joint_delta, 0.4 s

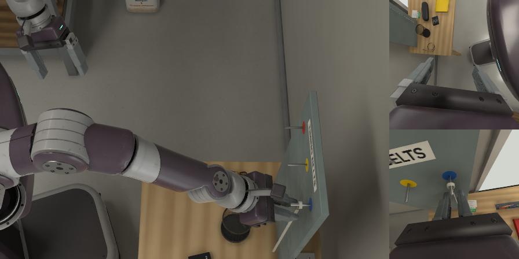R joints 22 29 16 85 97 2 81, 632 -415 417, 72 -26 -65, -33 -94 1, 20. L joints -16 -14 5 143 38 38 49, 272 40 445, 13 -43 -89, -86 40 -32, 94. Torso joints 865. Camera 332 -672 1488, 15 41 -90, 95 -32 1

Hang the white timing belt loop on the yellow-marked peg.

R500517476505496500505500 L500500500500500500501500
